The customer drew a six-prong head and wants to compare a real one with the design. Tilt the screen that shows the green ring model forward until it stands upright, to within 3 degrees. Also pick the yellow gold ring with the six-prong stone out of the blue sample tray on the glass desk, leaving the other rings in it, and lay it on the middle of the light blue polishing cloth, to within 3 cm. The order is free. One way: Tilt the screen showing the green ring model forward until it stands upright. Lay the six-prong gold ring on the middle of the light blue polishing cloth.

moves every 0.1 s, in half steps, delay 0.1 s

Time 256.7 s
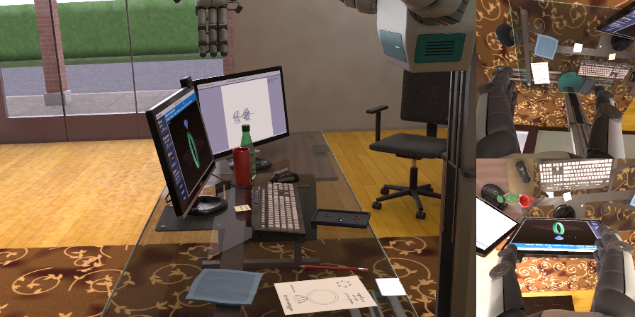C515 R480528719500600500498500400126t500425645i523574647m500574647r477574647e546480768 L488519577500600500501500600126t500576645i523426647m500426647r477426647e552473527

hold
B500495500
B500482500
B500467500
B500458500
B500459500
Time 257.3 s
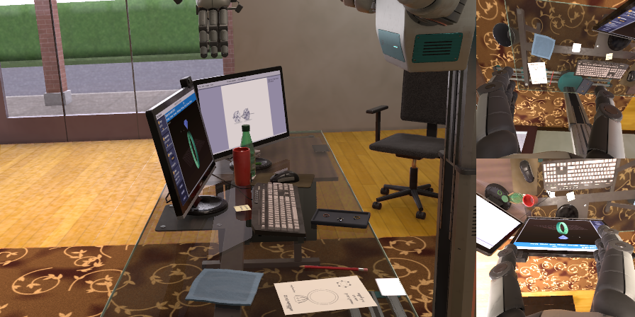C515 R480528726500600501499501400126t500425645i523574647m500574647r477574647e546480775 L488519584500600501501499600126t500576645i523426647m500426647r477426647e553473534

B500469500
B500486500
hold
hold
hold
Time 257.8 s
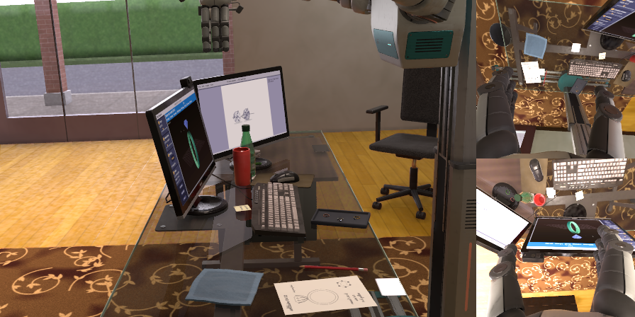C515 R480528740500600499498499400126t500425645i523574647m500574647r477574647e547480788 L488519598500600500501500600126t500576645i523426647m500426647r477426647e553473547

hold
hold
hold
hold
hold
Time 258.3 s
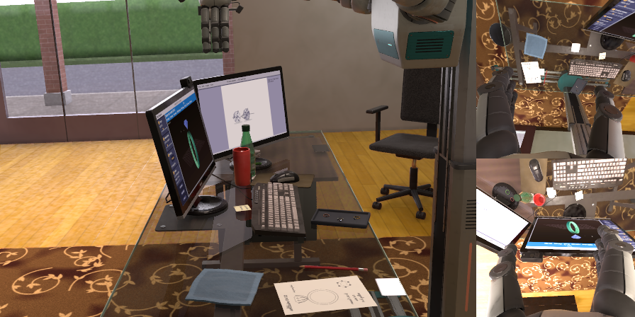C515 R480529740500600499498499400126t500425645i523574647m500574647r477574647e547480788 L488518599500600500502500600126t500576645i523426647m500426647r477426647e553473546

hold
hold
Li500495498r500495498
L500498508i500487494r500487494
Li500477487r500477487
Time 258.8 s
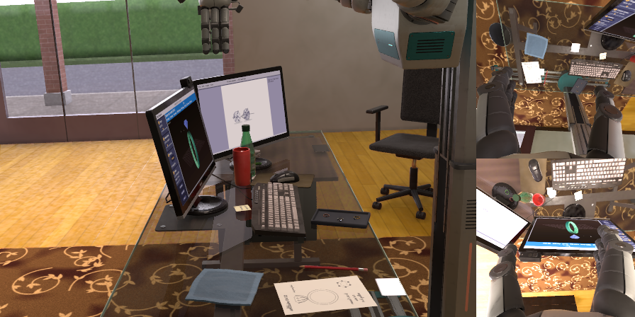C515 R480528738500600500498500400126t500425645i523574647m500574647r477574647e547480787 L488519597500600500501500600126t500576645i523424646m500426647r477424646e553473546

hold
Li500484489r500484489
Li500491492r500491492
hold
hold
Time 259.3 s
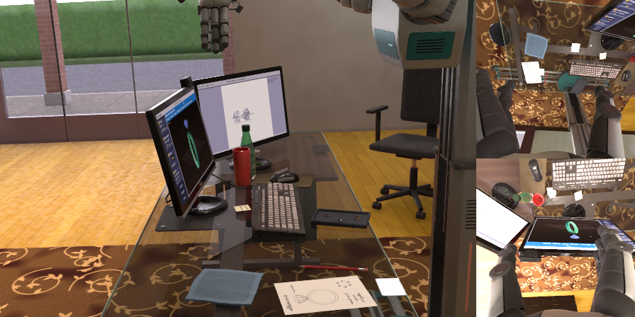C515 R480528738500600500498500400126t500425645i523574647m500574647r477574647e547480788 L488519597500600500501500600126t500576645i523400631m500426647r477400631e553473546

R502518502502494502500t500502500i500498500m500498500r500498500 L494504524502496502500t500497500i500498499m500503500r500498499
R504536498506488506500t500508500i500492500m500492500r500492500 L488512544504490504500t500492500m500509500
R506554488510484510500t500512500i500488500m500488500r500488500 L482520558508484506500t500488500m500512500
R506566480514478512500t500511500i500489500m500489500r500489500 L478524568510480506500t500489500m500511500
R506570476516476512500t500509499i500489499m500489499r500489499 L476524570510480508500t500491500m500511500
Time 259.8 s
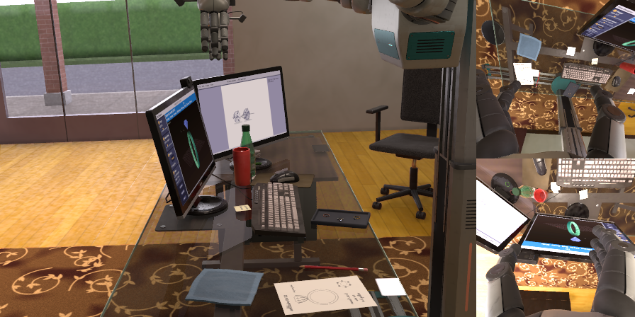C515 R481537737494600505508506400112t500434646i523564647m500564647r477564647e547482789 L485522607497600504493496600113t500567645i523397629m500436647r477397629e550474550

R506568474516476514500t500507499i500489499m500489499r500489499 L476526570512480508500t500493500m500504500
R508570474516476514500t500506500i500489500m500489500r500489500 L478526570512478508500t500494500m500504500
R510570476516476512500t500506500i500488500m500488500r500488500 L478526570512478508500t500499500m500504500
R510568476514476512500t500507500i500487500m500487500r500487500 L478526570512480510500t500492501i500502502m500523500r500502502
R508570476514476512500t500509500i500488500m500488500r500488500 L478526570512480510500t500500499i500501500m500502500r500501500e480506532
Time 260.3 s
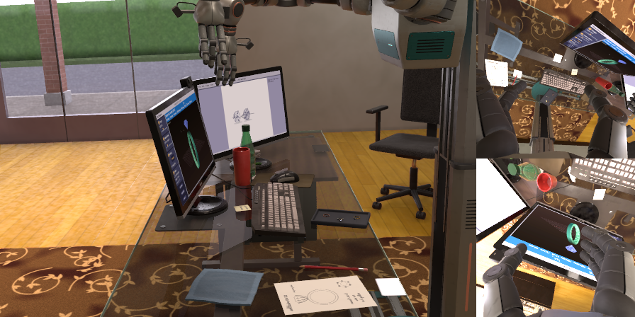C515 R483556731480596518528523407087t500443645i523547647m500547647r477547647e544487786 L478529626488599512474485595096t500559646i523397629m500445647r477397629e543478558

R506570476516476514500t500510500i500488500m500488500r500488500 L478526570512478508500t500498499
R508570476516476514500t500510500i500488500m500488500r500488500e486516478 L476524572512478508500t500500499i500499499r500499499
R508568474514476512500t500510500i500488500m500488500r500488500e482516470 L476526570512480508500i500496496r500496496
R508570476514476512500t500510500i500488500m500488500r500488500 L478526570512480508500i500496496r500496496
R508570476516476514500t500510500i500488500m500488500r500488500 L478526570510478508500i500496496r500496496
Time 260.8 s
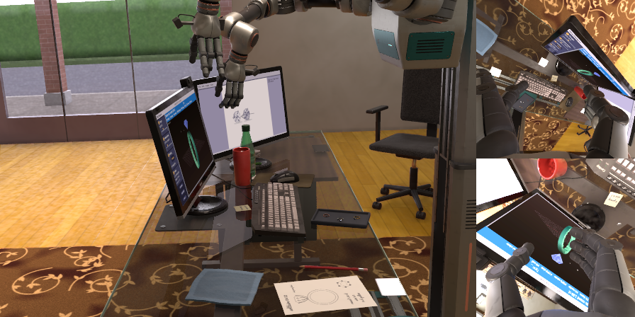C515 R485577723462589525546542422053t500457645i523528647m500528647r477528647e539494779 L471537648477595520455471585092t500556645i523400632m500447647r477400632e536481571

R508568476516476514500t500511500i500488500m500488500r500488500 L478526570510478508500i500498498r500498498
R508570478516476512500t500512500i500493500m500493500r500493500 L478526570512480510500
R510570476516476512500t500512500i500495500m500495500r500495500 L478526570512480510500
R508570474514476514500t500513499i500496500m500496500r500496500e486536460 L478524570510478508500
R508570476514476514500t500513499e486534454 L478526570510478508500
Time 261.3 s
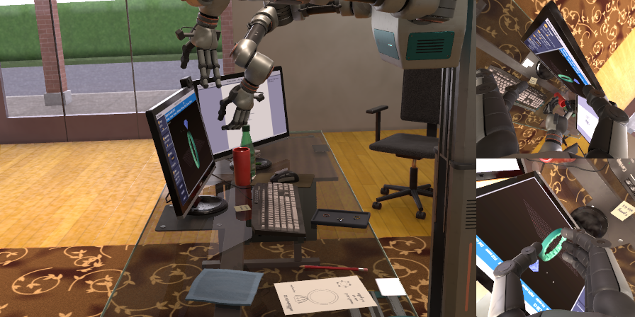C515 R486594718447580528555557439029t500470646i523517647m500517647r477517647e536502771 L465543665467591523443461573091t500555645i523401632m500447647r477401632e532484581

R508570478516476512500t500504499e490544456 L478526572512480510500r500497498
R508570478516476512500t500512496i500493498m500493498r500493498e492546454 L478526572512480510500i500497498
R508570478516476514500t500504500i500499500m500499500r500499500 L478526570512478508500r500496496
R508570478516476514500i500501500m500501500r500501500 L478526570510478508500i500496496
R502570480516476512500t500501502 L476526570510480508500
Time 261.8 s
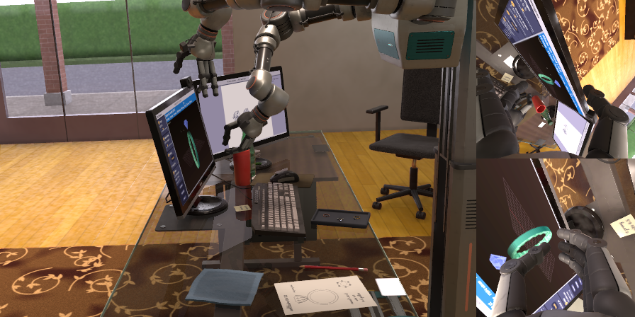C515 R488613711432569525558572462012t500482644i523512646m500512646r477512646e533513758 L459550685456586525433450555091t500555645i523399631m500447647r477399630e528488598

R494570482514476512500t500505498i500498499m500498499r500498499 L476530570510480510500i500498498r500499499
R484570486514476514500t500514494i500492497m500492497r500492497e508552456 L476538566512478510500
R474568492514476512500t500501500i500501500m500501500r500501500e506544446 L474544558512478508500
R462562496512482510500e506532440 L472554548510478508500
R454552498510486508500i500505502m500505502r500505502e506526438 L472558540510480510500
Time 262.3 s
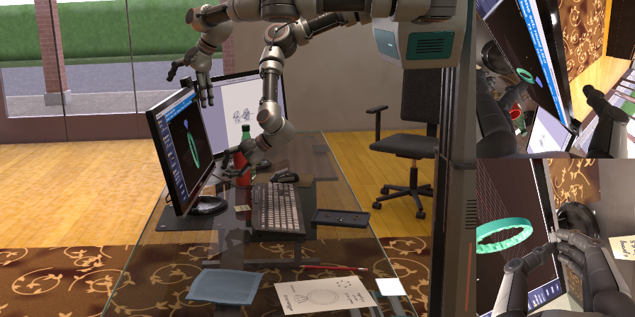C515 R483632707420557517555582485004t500489642i523511645m500511645r477511645e535528745 L452560703445580523428440536091t500555645i523397629m500447647r477397629e528495619

R452540502e508524456 L476558528508486508500
R456530506t500498501e510524476 L480552516504492504500
R466522506 L486540508
R478514502 L490530504
R488506502 L494516502
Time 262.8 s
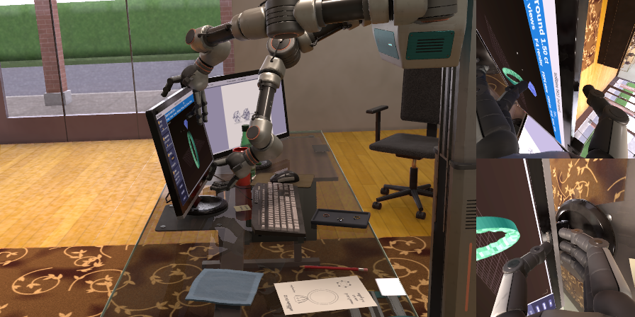C515 R472642708418554515554584490012t500484645i523514647m500514647r477514647e538536734 L446574709440577522428436526091t500555645i523397629m500446647r477397629e532507634

hold
R500500500
hold
hold
R494506500 L502504498500498500500
R488510502 L504510498
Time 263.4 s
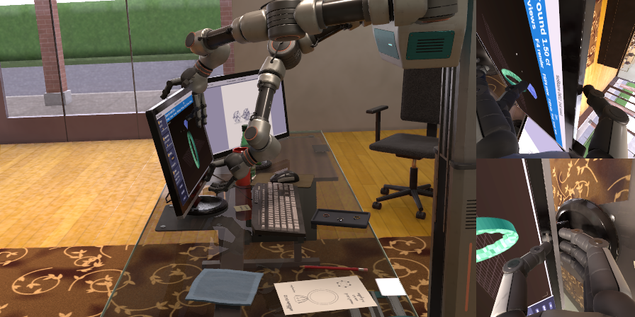C515 R471642708418555515554584490013t500484645i523514647m500514647r477514647e538536734 L446575708440577521428436526091t500555645i523397629m500446647r477397629e532508634

R484510502 L506512498
R484510502 L508510498
R486508502 L512506498
R488506502 L518504498
R486506502 L522502498
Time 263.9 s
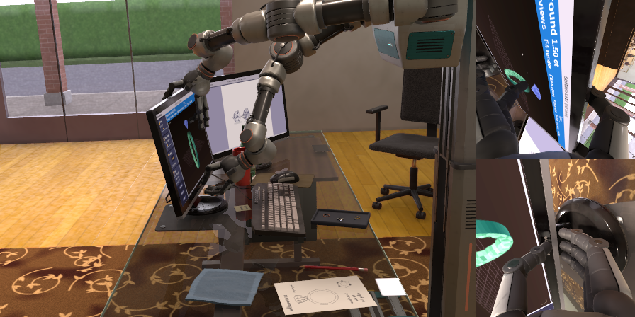C515 R467645709418555515554584490011t500485644i523514647m500514647r477514647e539539732 L449577708439577521428436525095t500559645i523397629m500446647r477397629e532507632

R486508502 L526502498t500496500
R484508502t500498501 L528502498
R484508502 L526502496t500494501
R484508502t500497501 L528502498500500500500
R484508502 L528504498t500494501
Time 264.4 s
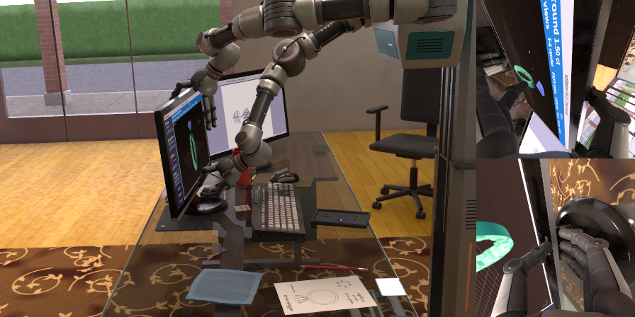C515 R463647709418555515554584490011t500485644i523514647m500514647r477514647e541542731 L455577707439577521428436525094t500558644i523397629m500446647r477397629e530504628

R486506502 L522504498
R490502502t500497501 L516504498t500494501
hold
Rt500496502 L504502500t500494501
hold
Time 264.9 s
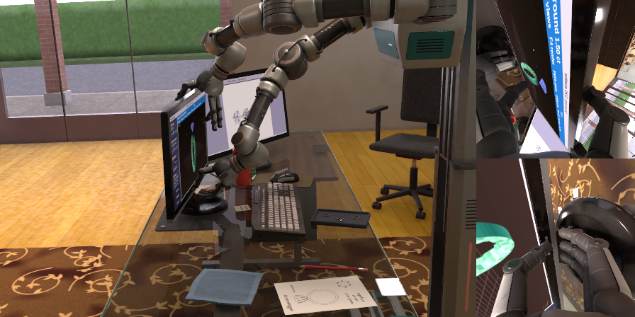C515 R461648709418555515554584490012t500485644i523514647m500514647r477514647e542544729 L459577707439577521428436525093t500557645i523397629m500446647r477397629e530502626

Lt500494500
Lt500494500
R500500500 L500500500t500498500m500502500
R508498500 L500492500t500501500m500508500
R518492500 L500478498m500511500
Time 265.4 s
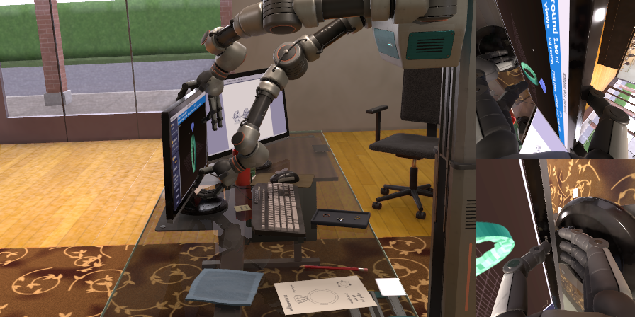C515 R461647709418555515554584490014t500483646i523514647m500514647r477514647e542544729 L459577707439577521428436525090t500555645i523397629m500447647r477397629e530502626

R534484502t500500499e482470518 L506458492m500511500e496464484
R546472508t500502499e476456526 L516448482t500501500m500511500e494450470
R556456516e472442538 L542458460498502498500m500512500
R558442528e470430544 L566476440496504494500m500512500
R552432538e472424546 L578492428494504488500m500512500
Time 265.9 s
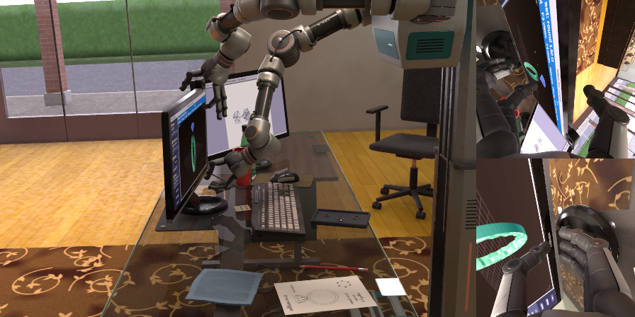C515 R472640712418555515554584490014t500483645i523514647m500514647r477514647e537534736 L465567701440577521427436526075t500557645i523397629m500464647r477397629e528492619

R542430542e478422544 L582502428494504486500m500513500
R532436542e486434540 L586512434494506486500t500494500m500502499
R528446538e492448536 L590520442492506486500t500483500i500503503m500512496r500503503
R520460528e494458524 L590532450492506486500t500493500i500500501m500503500r500500501
R514472520e496470514 L590542456492506484500t500491500m500503501
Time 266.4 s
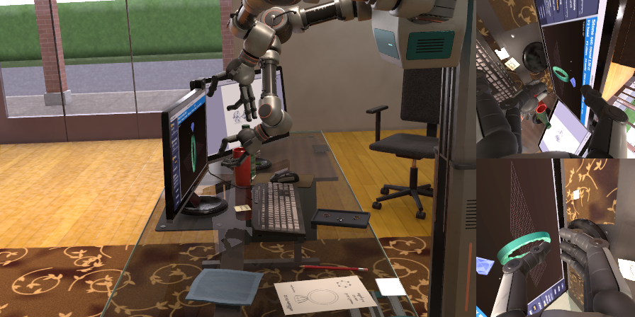C515 R483623722418555515554584490013t500483645i523514647m500514647r477514647e532516747 L489569683450584519423446533053t500549645i523398630m500478645r477398630e529483599

R508486510 L590550464492506484500t500491500m500501502
R502496502 L590558472492506486500t500488500
L588562478492506486500t500488500e496526502
L586562480492506486500t500488500e496526508
L588562482492504486500t500488500e496532514
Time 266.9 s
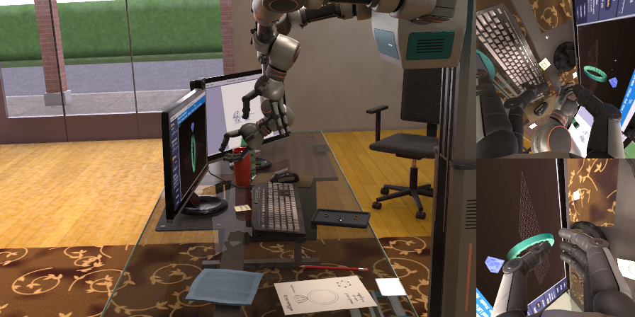C515 R484620724418555515554584490013t500483645i523514647m500514647r477514647e531511749 L513584674462591516419459541038t500536645i523399630m500480647r477399631e529487594

L588562482492504486500t500488500r500498498e496538512
L588562482494506486500t500492498i500500499m500513496r500499499e496542516
L588562480494506486500t500482494i500502502m500528487r500502501e496542514
L586562480492506486500t500496500i500498498m500498500r500498498e498546518
L586562482492506486500r500496496e500554518
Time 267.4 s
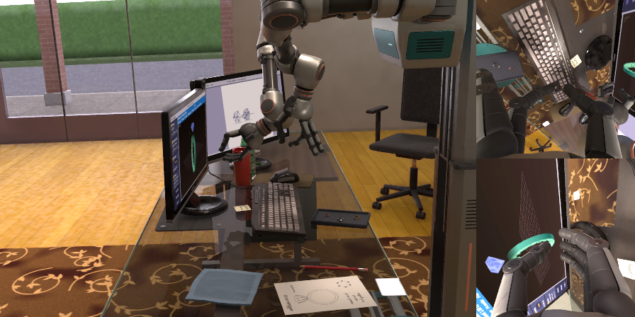C515 R484620724418555515554584490013t500483645i523514647m500514647r477514647e531511749 L538601669474596512417472547005t500519643i523401633m500497641r477402633e528497598

L586560482494506486500r500497498e502552518
L588562480494506486500r500497498e506558522
L588562480492506488500i500496497r500496496e508564524
L588562482492506488500r500497497e510566524
L586562482494506486500i500498498r500497497e514564522
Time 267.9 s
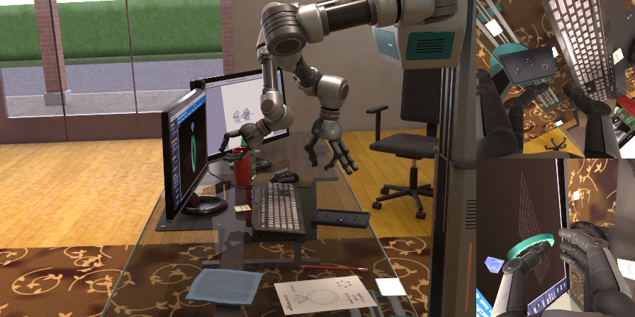C515 R484620724418555515554584490013t500483645i523514647m500514647r477514647e531512749 L562618664486599506417485554023t500521645i523399630m500481646r477400631e529513603

L582566482494506486500r500497498e516564522
L576574482492506488500e526586506
L568578486492506488500e534596490
L550576490496504490500e536584486
L534572492498502494500e538576478
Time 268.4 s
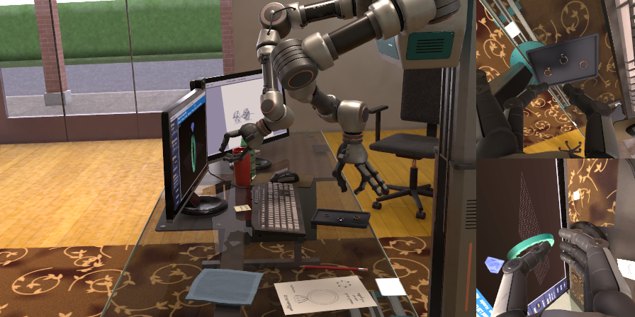C515 R484620724418555515554584490013t500483645i523514647m500514647r477514647e531512749 L582638660498600501419498559023t500521645i523397629m500481646r477398630e535534606

L520562494e532560482
L510550496
L502536500
L502524502
L500512500
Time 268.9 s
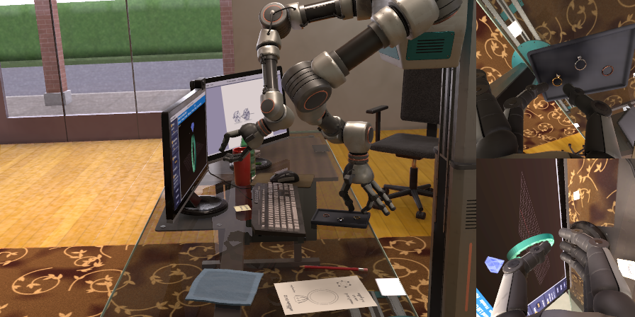C515 R484620724418555515554584490013t500483645i523514647m500514647r477514647e531512749 L586652658500600500419500559023t500521645i523397629m500481646r477398629e542548604

L500504500
hold
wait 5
L500500502
hold
hold
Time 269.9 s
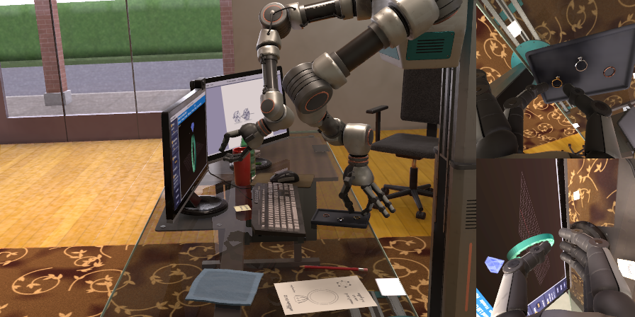C515 R484620724418555515554584490013t500483645i523514647m500514647r477514647e531512749 L586653659500600500419500559023t500521645i523397629m500481646r477398629e543549604

hold
L500502500
L502506502
L502508502
L500510502
L500512500
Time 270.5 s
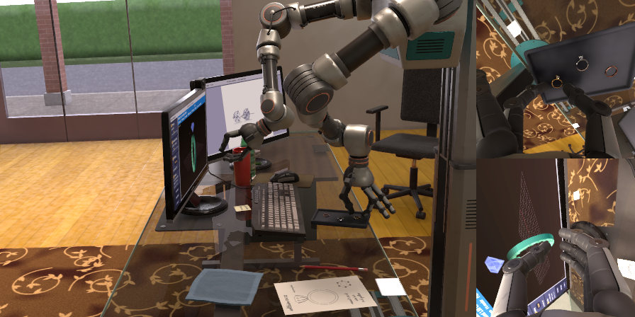C515 R484620724418555515554584490013t500483645i523514647m500514647r477514647e531512749 L586655659500600500419500559023t500521645i523397629m500481646r477398629e544550604

L500512500e510512492
L500510498e510514488
L500510498e510512492
L500500500e500498502
hold
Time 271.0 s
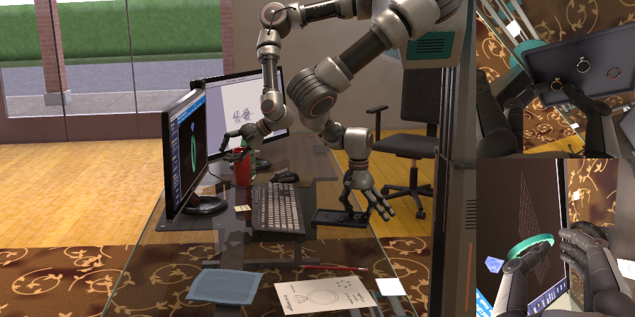C515 R484620724418555515554584490013t500483645i523514647m500514647r477514647e531512749 L586656659500600500419500559023t500521645i523397629m500481646r477398629e545552603

hold
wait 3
Lt500497500m500502500
Lt500495500m500504500
hold
Lt500495500m500504500
